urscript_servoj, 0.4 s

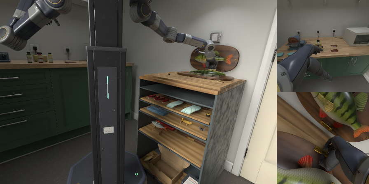R joints 72 72 86 32 -47 -52 -54, 158 -850 894, 0 1 -100, 43 -90 -1, 6, tips 17 32 106, 18 61 108, 6 45 63, -10 43 56, -22 42 51. L joints 81 54 -33 135 61 -98 62, 400 318 1209, 51 -39 -77, -77 -61 -21, 96, tips 15 12 123, 21 -106 124, 4 -106 125, -13 -107 122, -28 -104 102. Torso joints 638. Base. Camera -754 39 1010, 92 -29 -26, -29 -96 4
servoj([1.2607, 1.2630, 1.5052, 0.5517, -0.8258, -0.9018, -0.9409]) # right
rq_move(240) # right
set_thumb([0.017, 0.032, 0.106]) # right
set_index([0.018, 0.061, 0.108]) # right
set_middle([0.006, 0.045, 0.063]) # right
set_ring([-0.010, 0.043, 0.056]) # right
set_little([-0.022, 0.042, 0.051]) # right
servoj([1.4201, 0.9381, -0.5827, 2.3563, 1.0717, -1.7138, 1.0802]) # left
rq_move(0) # left
set_thumb([0.015, 0.012, 0.123]) # left
set_index([0.021, -0.106, 0.124]) # left
set_middle([0.004, -0.106, 0.125]) # left
set_ring([-0.013, -0.107, 0.122]) # left
set_little([-0.028, -0.104, 0.102]) # left
set_torso([0.638])
set_base([0.000, 0.000, 0.0000])

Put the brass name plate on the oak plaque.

servoj([1.2675, 1.2484, 1.5042, 0.5335, -0.8188, -0.8838, -0.9415]) # right
rq_move(255) # right
set_thumb([0.018, 0.036, 0.103]) # right
set_index([0.019, 0.054, 0.104]) # right
set_ring([-0.011, 0.043, 0.056]) # right
servoj([1.4192, 0.9380, -0.5840, 2.3556, 1.0701, -1.7132, 1.0801]) # left
set_base([0.000, 0.000, -0.0003])
